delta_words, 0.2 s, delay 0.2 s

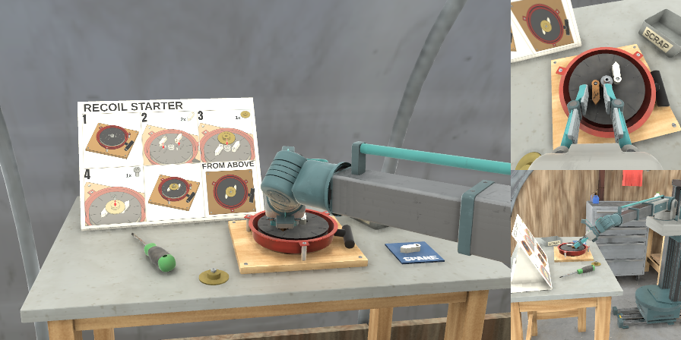R 62 408 1001, 3 62 78, 100 0 -4, 26. Camera 1341, 0 29 96, 100 -1 0

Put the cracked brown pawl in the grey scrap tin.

R down 1 close 26
